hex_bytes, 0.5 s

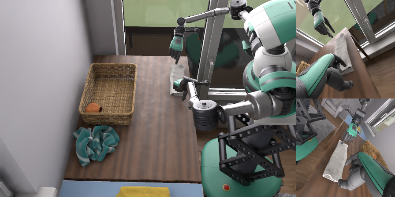R 178 1064 1351, -9 99 -10, -17 -11 -98, 33, tips 15 14 125, 15 79 125, 7 43 74, -10 40 66, -21 39 60. L 192 1117 1101, -6 100 2, 12 3 -99, 33, tips 15 -14 125, 15 -80 126, 7 -43 74, -10 -41 66, -21 -39 60. Base. Camera 1141, 0 72 69, 100 0 0

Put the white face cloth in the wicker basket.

800800800800800800A9580080080080080080080080080080080080080080080072A6B86768BC7A882DA92800800800800800800800800800800800800800800800800800800
